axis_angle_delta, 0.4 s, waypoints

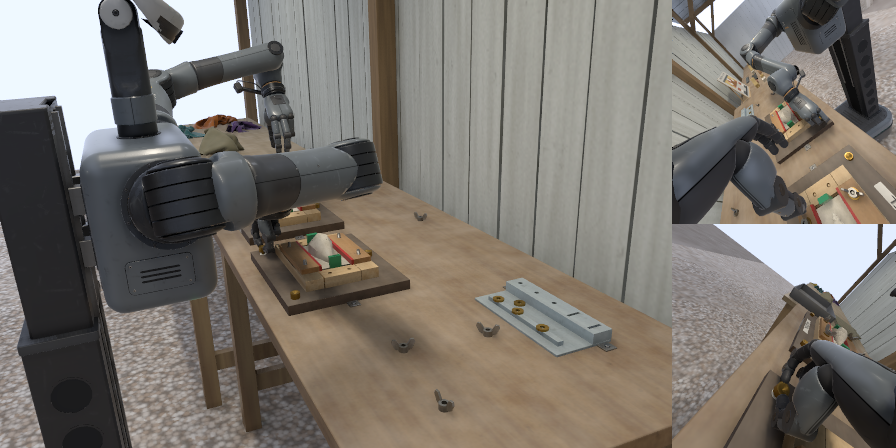R 306 336 32, -7 6 -100, -3 100 6, 7, tips 18 29 108, 25 60 108, 6 45 64, -14 42 56. L 416 539 242, 1 0 -100, 0 100 0, 71, tips 16 -3 123, 27 -90 125, 6 -90 125, -13 -40 66. Base. Camera 23 -981 542, 32 89 -32, 93 -36 -6

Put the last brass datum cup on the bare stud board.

right position: -0.1 0.0 -0.8; gripper: 0.0; thumb: 0.1 0.6 -0.2; index: 0.0 -0.6 -0.3; middle: 0.0 0.0 0.0; ring: 0.0 0.0 0.0
left position: 0.0 -0.1 0.0; gripper: 7.1; thumb: 0.0 0.0 0.0; index: 0.0 0.0 0.0; middle: 0.0 0.1 0.0; ring: 0.0 0.0 0.0
base: 0.0 0.0 0.0
